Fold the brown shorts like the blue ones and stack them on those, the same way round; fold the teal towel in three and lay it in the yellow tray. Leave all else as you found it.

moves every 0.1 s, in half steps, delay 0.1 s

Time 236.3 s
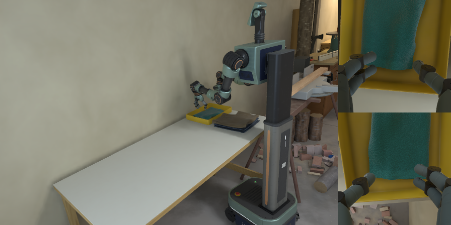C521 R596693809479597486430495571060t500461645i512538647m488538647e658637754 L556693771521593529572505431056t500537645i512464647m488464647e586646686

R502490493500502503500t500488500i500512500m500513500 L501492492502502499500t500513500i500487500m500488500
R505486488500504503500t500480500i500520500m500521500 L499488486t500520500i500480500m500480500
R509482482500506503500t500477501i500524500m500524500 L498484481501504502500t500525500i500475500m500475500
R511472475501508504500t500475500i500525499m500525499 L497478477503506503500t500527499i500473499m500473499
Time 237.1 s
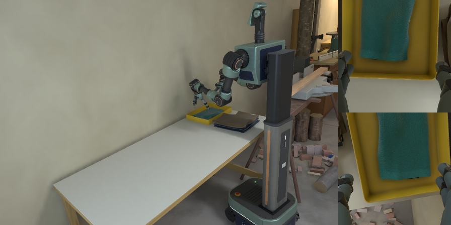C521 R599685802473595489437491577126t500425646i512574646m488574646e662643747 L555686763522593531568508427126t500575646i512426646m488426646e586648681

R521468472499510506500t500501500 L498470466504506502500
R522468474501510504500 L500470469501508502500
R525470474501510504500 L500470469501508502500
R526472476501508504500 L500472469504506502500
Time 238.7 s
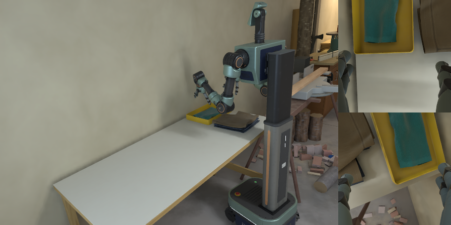C521 R623663784458591503452475584126t500425646i512574646m488574646e685655729 L555663737512590541563525427126t500575646i512426646m488426646e585655659

R509494495 L502492490
R504496499
hold
R502498499
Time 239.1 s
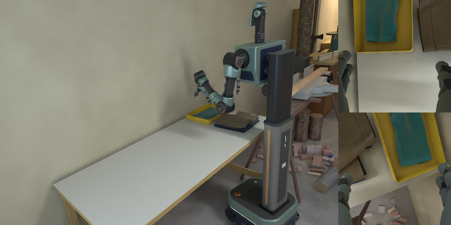C521 R625662783458590503452474584126t500425646i512574646m488574646e688655729 L555662735511590542563526427126t500575646i512426646m488426646e585655657

hold
hold
hold
hold
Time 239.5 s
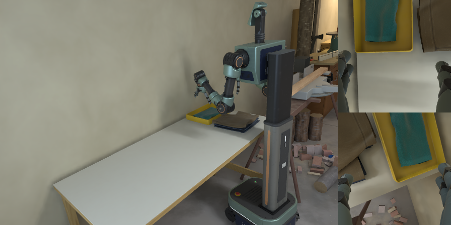C521 R625662783458590503452474584126t500425646i512574646m488574646e688655729 L555662736511590542563526427126t500575646i512426646m488426646e585655657

L502498499
hold
hold
hold
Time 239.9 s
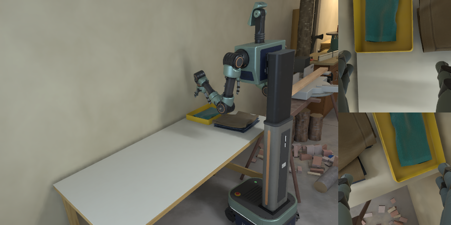C521 R625662783458590503452474584126t500425646i512574646m488574646e688655729 L555662736511590542563526427126t500575646i512426646m488426646e585655657

done
